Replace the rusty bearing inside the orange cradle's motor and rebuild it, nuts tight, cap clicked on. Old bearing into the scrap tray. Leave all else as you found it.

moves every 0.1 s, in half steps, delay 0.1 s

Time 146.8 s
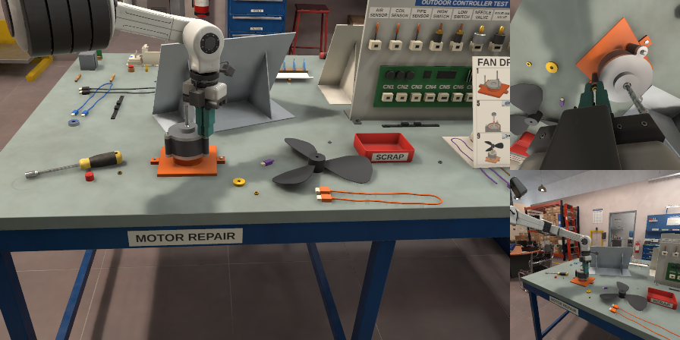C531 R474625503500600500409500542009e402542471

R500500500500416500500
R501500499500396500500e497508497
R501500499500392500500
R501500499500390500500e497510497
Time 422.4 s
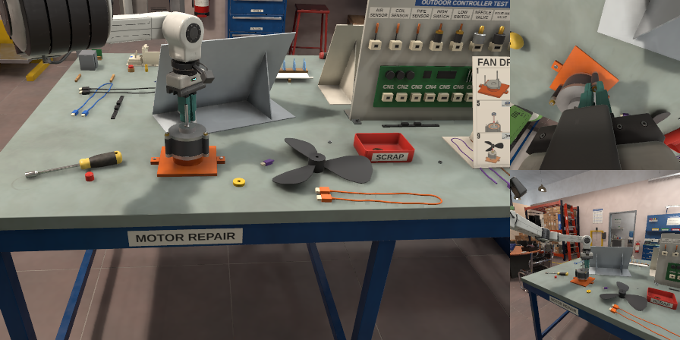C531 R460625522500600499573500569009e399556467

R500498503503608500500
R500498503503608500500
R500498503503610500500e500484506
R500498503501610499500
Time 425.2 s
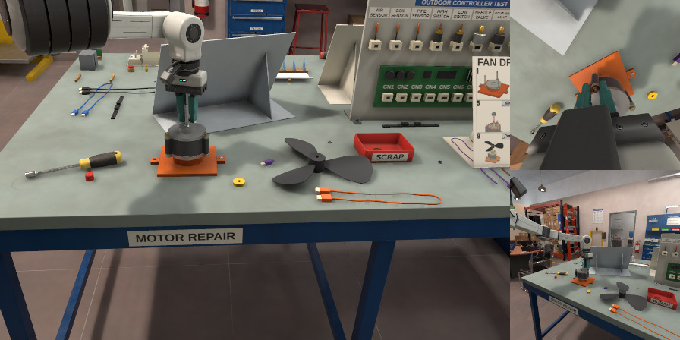C531 R460625522500600500600500498019e399554468

R500500500500392500500
R500500500500392500500e502514496
R500500500500394500500
R500498500500394500500e502512496
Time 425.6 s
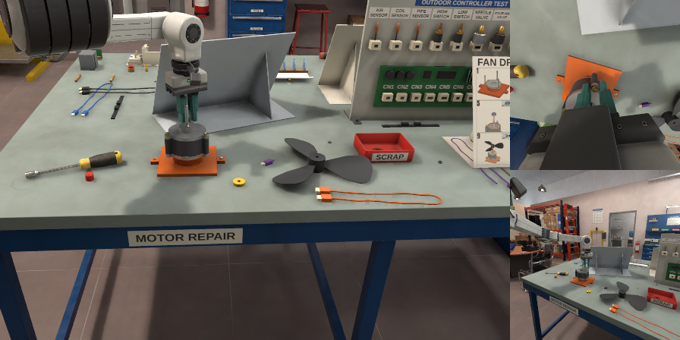C531 R460625522500600500572500570019e399556467

R500500500500400500500
R500498500500436500500
R501500499500476500500
R499500499500496500500
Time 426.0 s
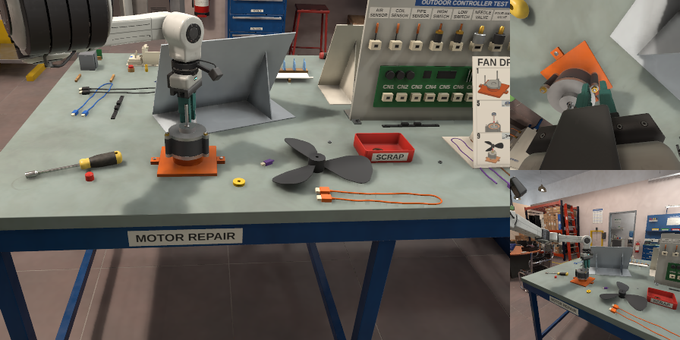C531 R460625522500600500522500598019e400559466

hold
R500498500500500500481
hold
hold
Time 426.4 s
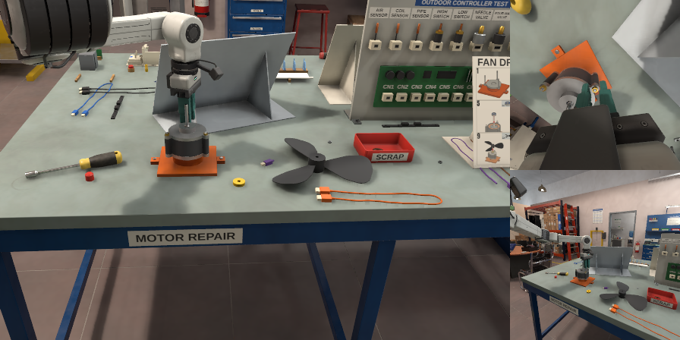C531 R460625522500600500522500598019e400559466

hold
hold
hold
hold
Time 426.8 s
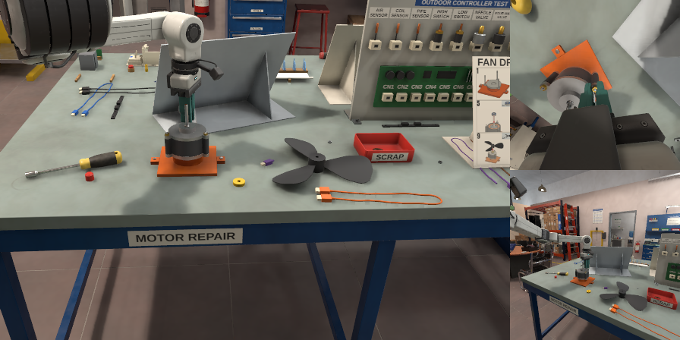C531 R460625522500600500522500598009e400559466

hold
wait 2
R500500500500508500500
R500500500500544500500e498488504
R500500500500582500500
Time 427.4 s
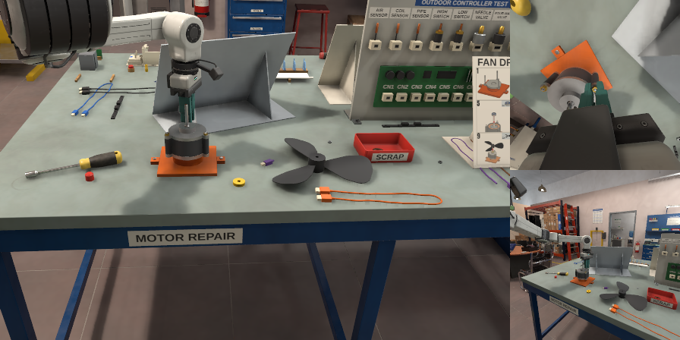C531 R460625522500600500534500594009e400558467

R500500500500602500500
R499500501501608499500e497484506
R499500501501608499500
R499500501500606500500
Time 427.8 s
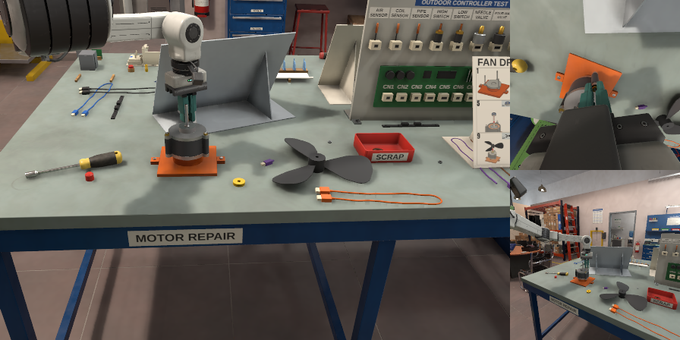C531 R460625522500600499590500544009e399555468

R501500501501606501500e501486504
R501500501503608500500
R501500501501608499500e500482506
R500500503500608500500
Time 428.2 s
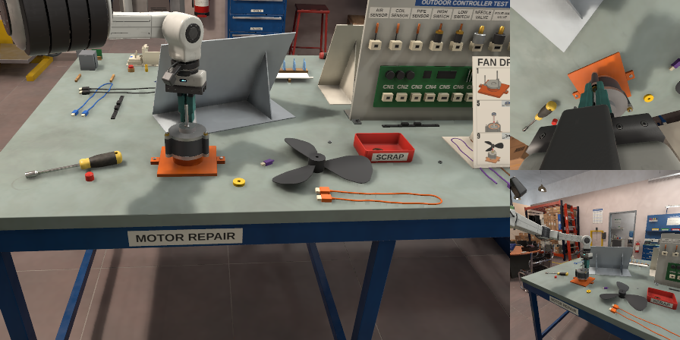C531 R460625522500600499595500468009e399552468

R501500501500608500500
R501500501501606499500e500490503
R501500501501606499500
R501500501501608499500
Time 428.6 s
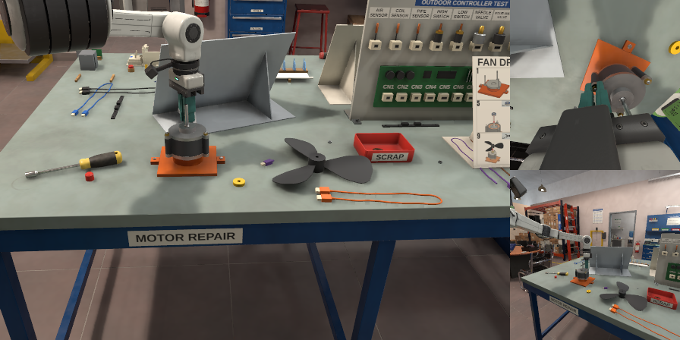C531 R460625522500600499545499411009e399550469

R501500501501608499500e500488503
R501500501501600499510
R501500501501564499500
hold
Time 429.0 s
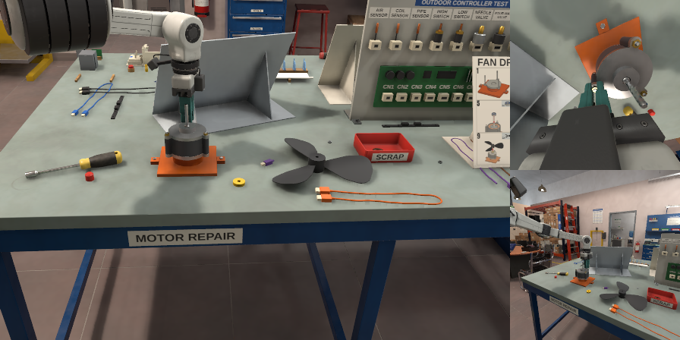C531 R460625522500600499480499402009e399548470

R501500501503504500500
R500500500
R499498499500500500500
R500498500500492500500
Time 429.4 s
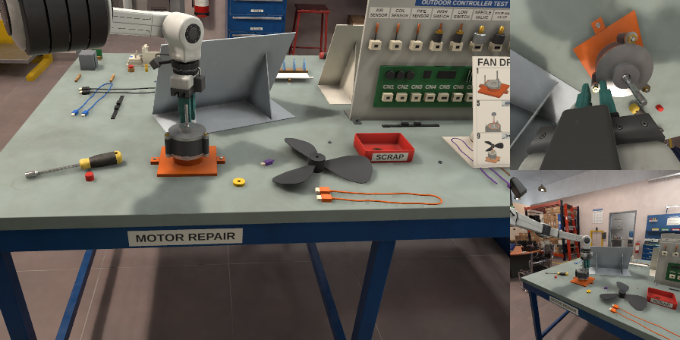C531 R460625522500600500478500402019e399548470

R501500499500456500500
R501500499500416500500e499502499
R500500500500396500500
R500500500500394500500
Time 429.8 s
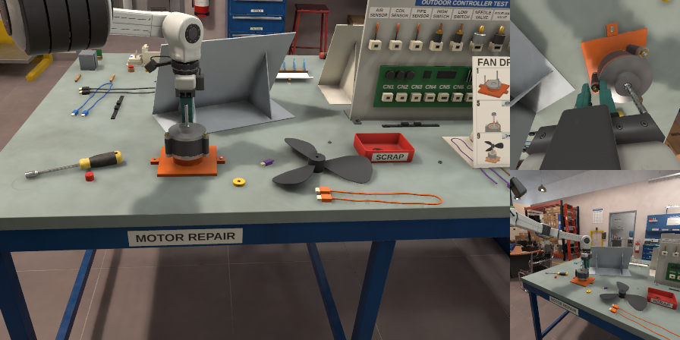C531 R460625522500600500528500404019e399549469

R501500499499394499500e500510497
R500498500500392500500
R500500500499392501500
R500500500499392501500e502514496
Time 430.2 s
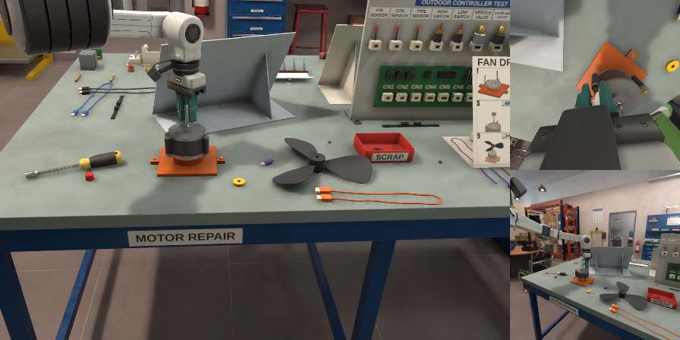C531 R460625522500600500588500452019e399552469

R500500500500392500500
R501498499500394500500e500510497
R499500499500394500500
R500500500500392500500e500508497
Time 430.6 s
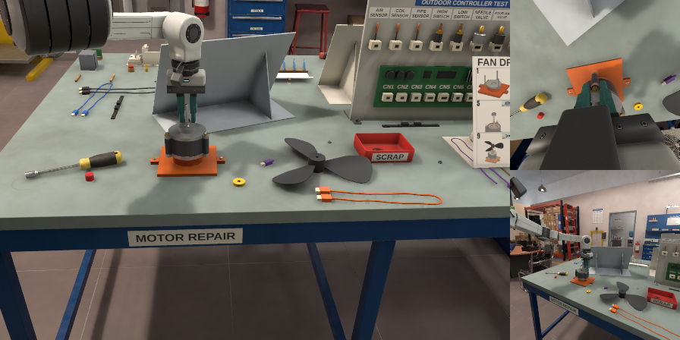C531 R460625522500600500598500518019e399554468

R500500500500392500500
R500498500500392500500
R500500500500392500500e502514496
R500500500500400500500
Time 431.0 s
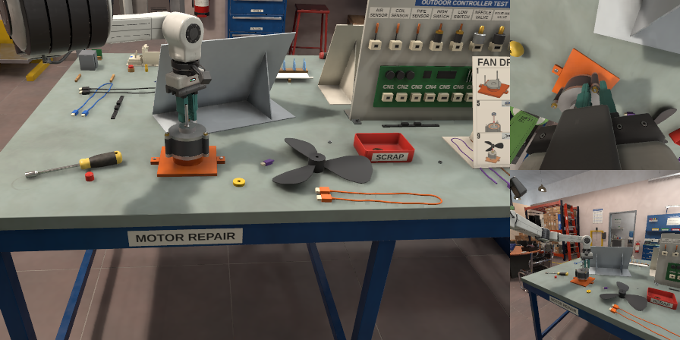C531 R460625522500600500556500583019e399557467

R500500500500438500500
R500498497500476500500
hold
R500500500
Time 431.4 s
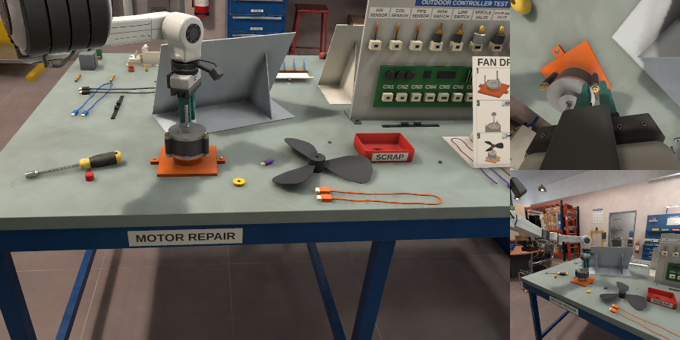C531 R460625522500600500521500598019e400558466

R500500500500500500481
hold
hold
hold
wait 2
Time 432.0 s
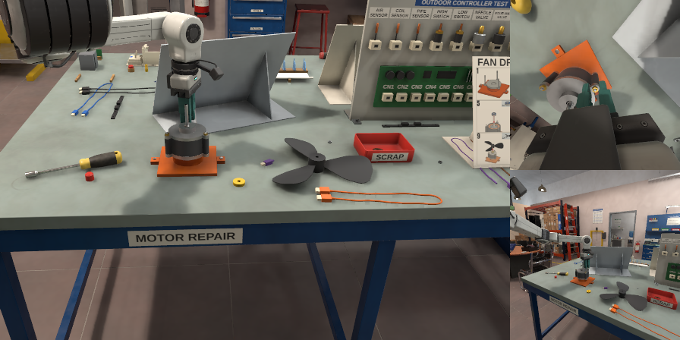C531 R460625522500600500521500598010e400558466

hold
hold
R500500500500508500500
R500500500500544500500
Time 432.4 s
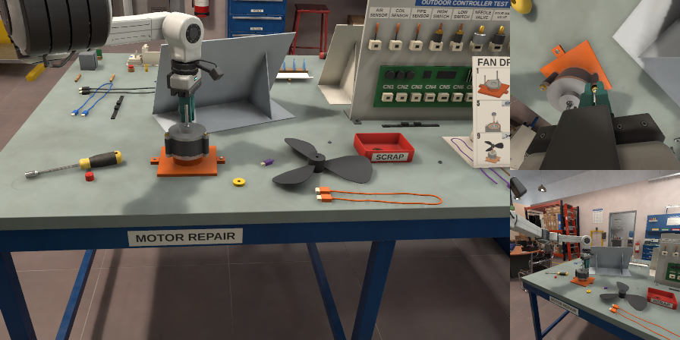C531 R460625522500600500523500597009e400558466

R500500500500584500500e497482506
R500500500500604500500
R500500500500606500500
R500500500500606500500e498486504
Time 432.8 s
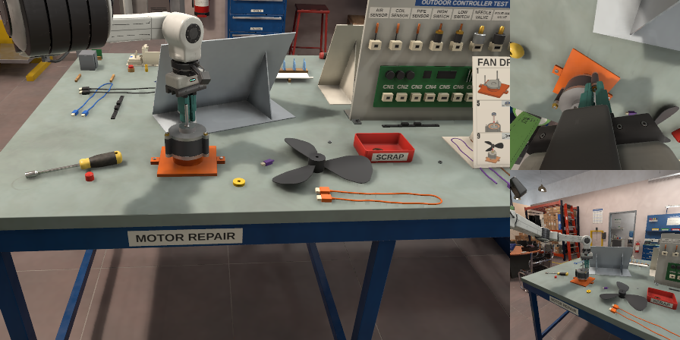C531 R460625522500600500579500561009e399556467

R500500500500608500500
R500500500501608499500e498484504
R501500501501608499500
R500500500500608500500
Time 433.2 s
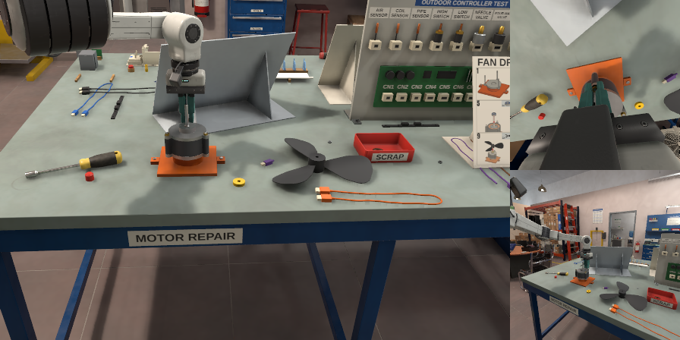C531 R460625522500600500599500487009e399553468

R501500501500608500500e501488504
R501500501501608499500
R501500501501608499500e501490504
R500500500500608500500
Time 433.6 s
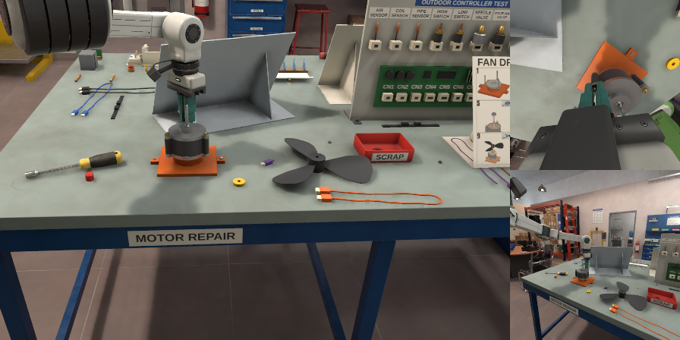C531 R460625522500600500561500420009e399550469

R500500500500606500500e501488504
R501500501501606499500
R501500501501600499510
R501500501500566500500e503494503
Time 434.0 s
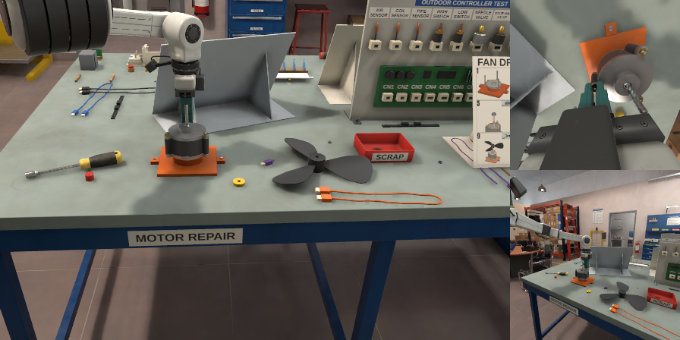C531 R460625522500600500489500401009e399549469

hold
hold
hold
hold
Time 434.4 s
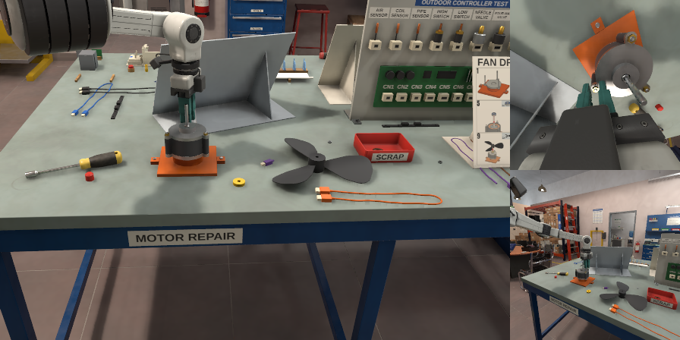C531 R460625522500600500478499402019e399548470

R499500499500492500500
R499500499500456500500
R500500500500418500500e496504496
R501500499500398500500
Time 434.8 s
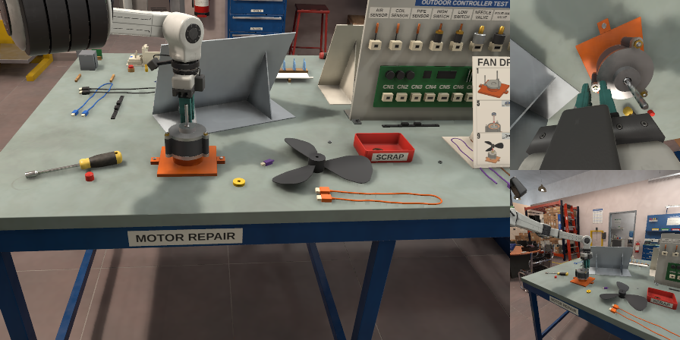C531 R460625522500600500499500400019e399549470

R501500499500392500500
R501500499500392500500e500510497
R500500500500392500500
R500500500500392500500e500510497
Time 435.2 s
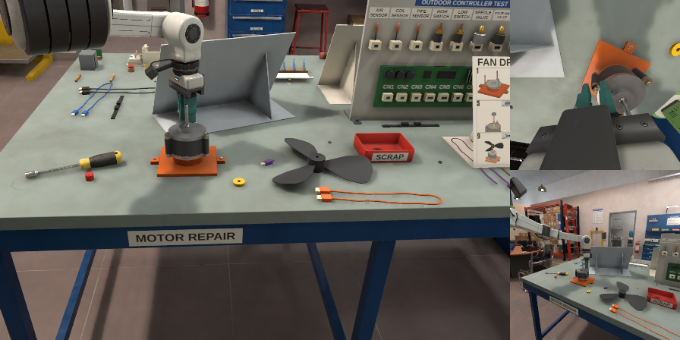C531 R460625522500600500576500435019e399551469

R500500500500392500500
R500500500500394500500e501508499
R501500499500394500500
R500500500499392501500
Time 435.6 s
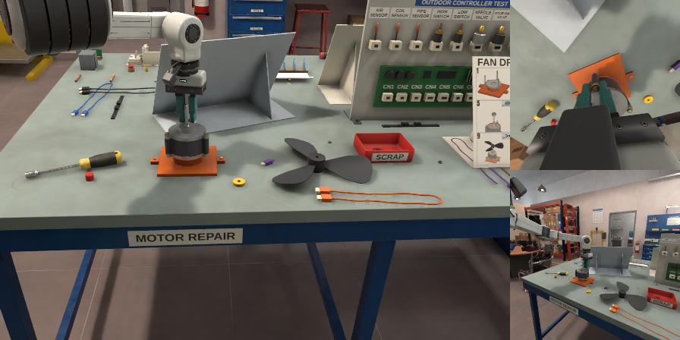C531 R460625522500600500600500498019e399553468

R500500500499392501500e502514496
R500500500500392500500
R500500500500392500500e497510494
R500500497500392500500
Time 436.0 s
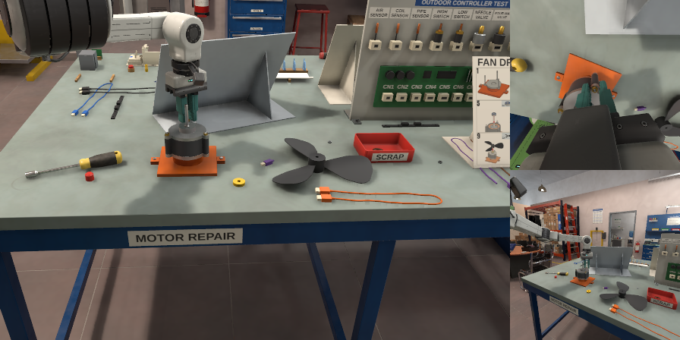C531 R460625522500600500572500570019e399556467

R501500499500400500500
R500500500500436500500
hold
hold
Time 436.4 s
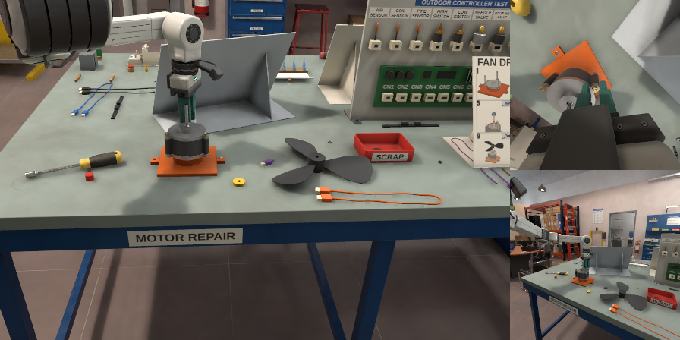C531 R460625522500600500522500598019e400559466

hold
R501500499500500500481
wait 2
R500500500500508500500
R500500500501544499500e496484504
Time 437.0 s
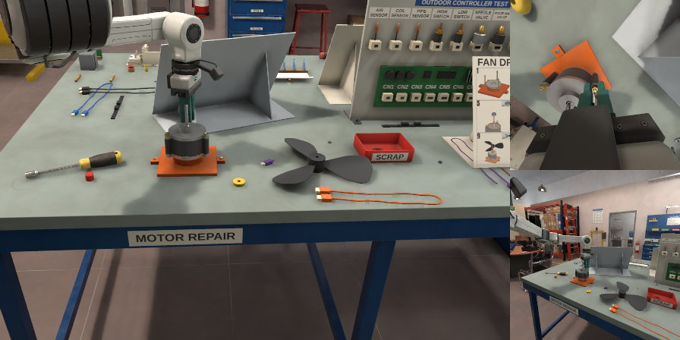C531 R460625522500600499522501597010e400559466

R500500500501582499500
R500500500500602500500
R500500500500608500500
R500500500500608500500e498484504
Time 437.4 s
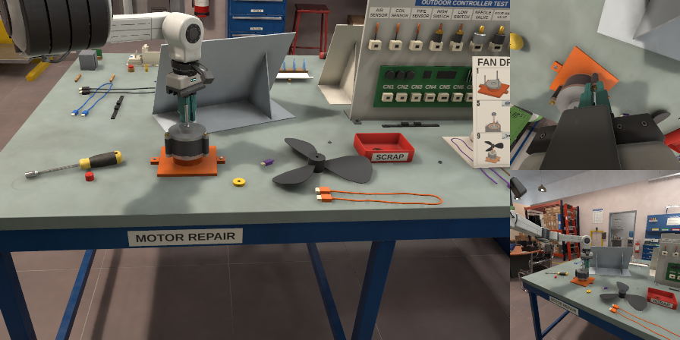C531 R460625522500600500573500568009e399556467

R500500500500608500500
R500500500500608500500
R501500501500608500500e501488504
R501500501500606500500
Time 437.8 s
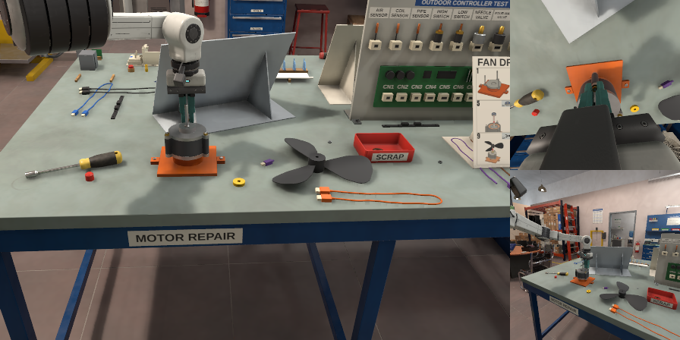C531 R460625522500600500600500497009e399553468

R501500501501606499500e498484504
R501500501501608499500
R501500501500608500500
R501500501500608500500e500488503
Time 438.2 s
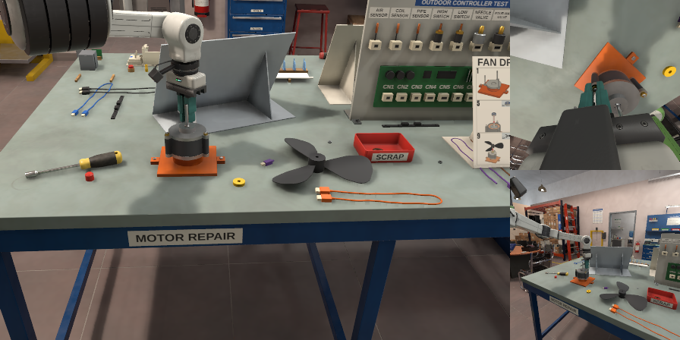C531 R460625522500600500568500427009e399550469

R501500501501608499500
R501500501500608500500
R501500501500600500510e504494504
R501502501500564500500
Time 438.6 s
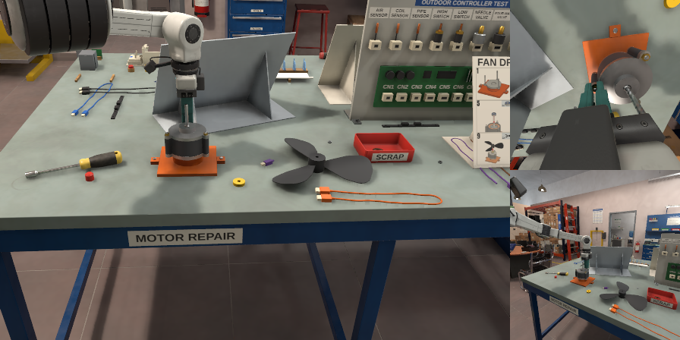C531 R460625522499600500497500400009e399548470

hold
hold
hold
hold
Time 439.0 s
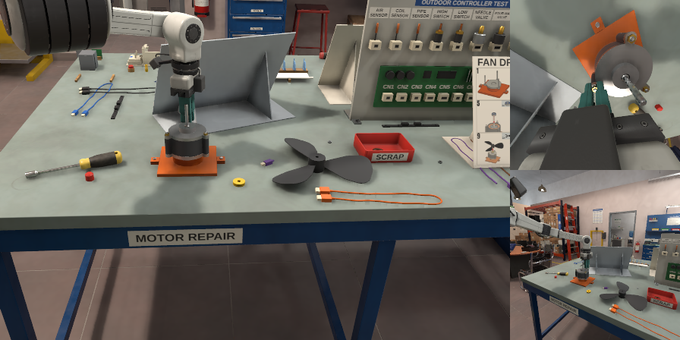C531 R460625522500600500478500402009e399548470

hold
hold
R501500499500492500500
R501500499500456500500
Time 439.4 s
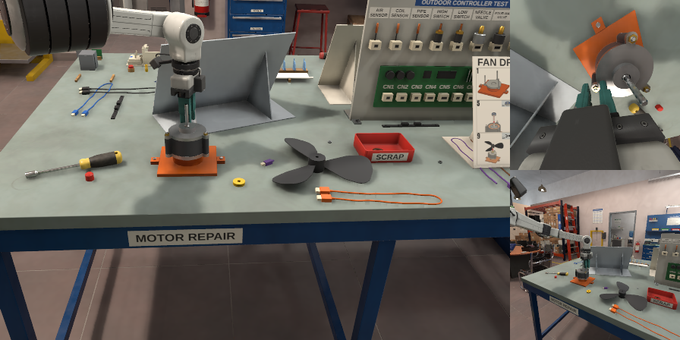C531 R460625522500600500479500402019e399548470

R501500499500416500500e497504497
R500500500500396500500
R500500500500392500500e500510497
R500502500500392500500
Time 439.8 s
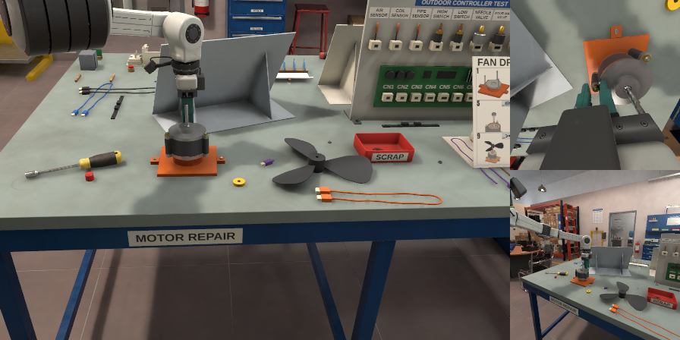C531 R460625522500600500528500404019e399549469

R500500500500394500500e499510496
R501500499500394500500
R501500499500392500500e500510497
R500500500500392500500
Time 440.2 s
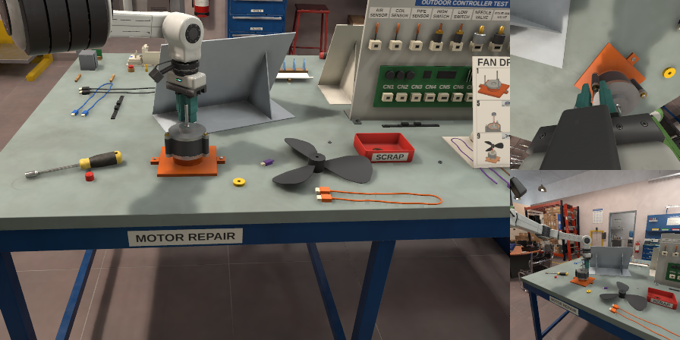C531 R460625522500600500592500460019e399552468

R500500500500392500500e500508497
R500500500500392500500
R500500500500392500500
R499500499500392500500e500512497
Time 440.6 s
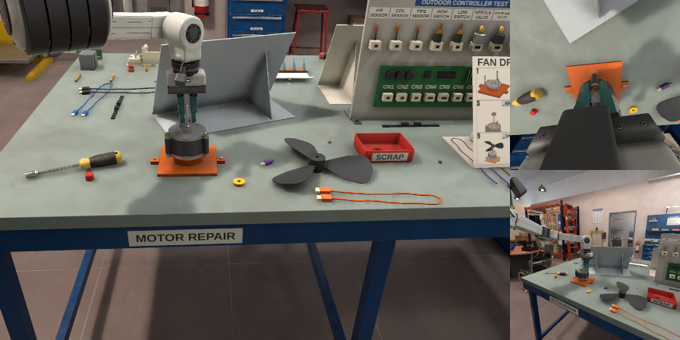C531 R460625522500600500593500537019e399555468

R500500497500394500500
R500500500500394500500
R500500500500400500500e502514496
R500500500500436500500
